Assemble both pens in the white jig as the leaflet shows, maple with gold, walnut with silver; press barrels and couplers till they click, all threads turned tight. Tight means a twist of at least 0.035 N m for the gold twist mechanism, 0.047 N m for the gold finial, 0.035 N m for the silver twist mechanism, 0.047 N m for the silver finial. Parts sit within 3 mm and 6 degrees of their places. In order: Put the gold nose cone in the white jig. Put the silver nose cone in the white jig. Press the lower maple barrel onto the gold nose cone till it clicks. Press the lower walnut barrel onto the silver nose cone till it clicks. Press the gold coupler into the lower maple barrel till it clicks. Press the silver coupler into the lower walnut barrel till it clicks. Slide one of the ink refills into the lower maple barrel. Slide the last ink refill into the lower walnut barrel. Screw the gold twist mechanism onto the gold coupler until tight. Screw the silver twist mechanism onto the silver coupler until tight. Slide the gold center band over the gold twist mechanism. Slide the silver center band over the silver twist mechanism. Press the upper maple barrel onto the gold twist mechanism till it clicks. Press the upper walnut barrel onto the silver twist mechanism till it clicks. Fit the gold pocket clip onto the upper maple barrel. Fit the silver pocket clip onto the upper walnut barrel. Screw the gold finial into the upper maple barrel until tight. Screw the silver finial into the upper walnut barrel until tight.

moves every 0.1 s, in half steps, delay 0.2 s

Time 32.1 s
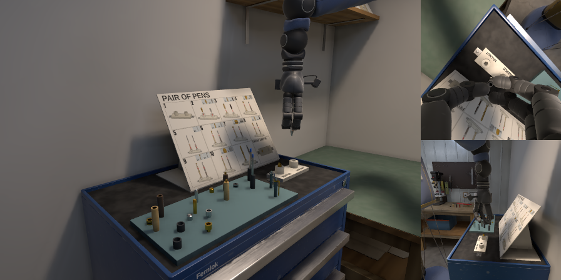C514 R564547460499600499484499401001t500486659i515513661m485507658e667428472

R501542496501500498500
R501528496
R501514496
hold
hold
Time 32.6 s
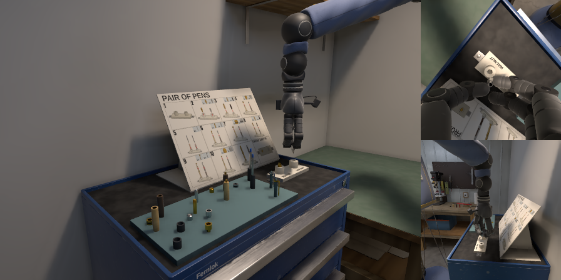C514 R565560461501600500484500401001t500486659i515513661m485507658e664433473

hold
R500500497504500501500
R501504496511500499500
R504506495511498499500e487496500
R503506497
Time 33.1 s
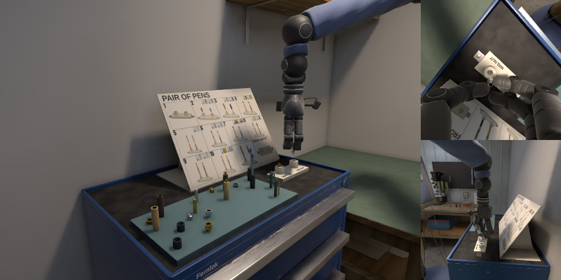C514 R565561461500600502484502401001t500486659i515513661m485507658e663433474

R504506498
R506508500e507520504
R504508498e509528505
R501508498e505526504
R500508497e505524504
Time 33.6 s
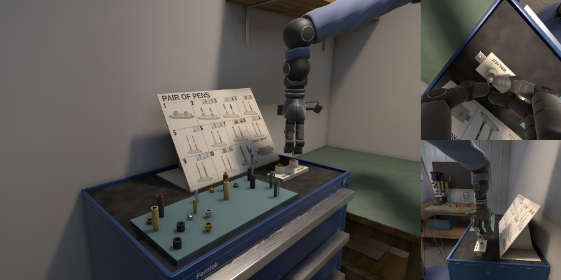C514 R566563461500600506485506401001t500486659i515513661m485507658e663434474

R500506497
R501508496
R501508496
R500508497
R500508497
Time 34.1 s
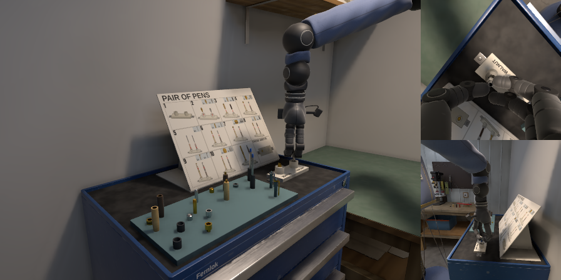C514 R566567462500600506485506401001t500486659i515513661m485507658e663439475

R500506497
R500504497i500492495m500499499
R501502496
R501502496
R500502497
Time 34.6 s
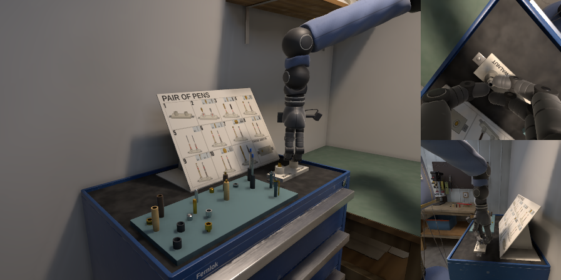C514 R566569462500600506485506401001t500486659i515512661m485507658e663440475

R500502497
R501502498
R501502498
R500502497
R500504497
